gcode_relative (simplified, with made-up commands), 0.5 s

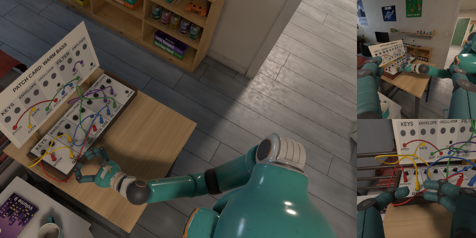R 571 -116 105, 94 -22 -26, -23 -97 0, 24, tips 0 -21 129, 12 20 131, -12 20 130. L 326 207 350, 28 -96 -7, -96 -28 -2, 126, tips 0 75 145, 12 -74 147, -12 -74 147. Base. Camera 286 175 1071, 3 -51 -86, -93 -33 15

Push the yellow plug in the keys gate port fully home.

T1 G91 G1 X15.8 Y-5.4 Z-10.5 A-0.4 B0.2 C-0.5 S24.3
